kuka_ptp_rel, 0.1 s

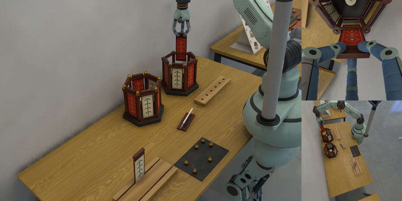R joints 12 42 66 1 67 -11, 616 -130 309, 2 0 -100, 100 -2 2, 21, tips 0 -20 147, 19 11 148, -11 7 147. Torso joints 321. Base. Camera -390 1222 1069, 55 -59 -59, -75 -66 -4

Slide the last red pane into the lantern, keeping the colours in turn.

PTP_REL {A1 0.08, A2 1.06, A3 0.98, A4 0.03, A5 -2.04, A6 -0.11}
GRIP(6.2)
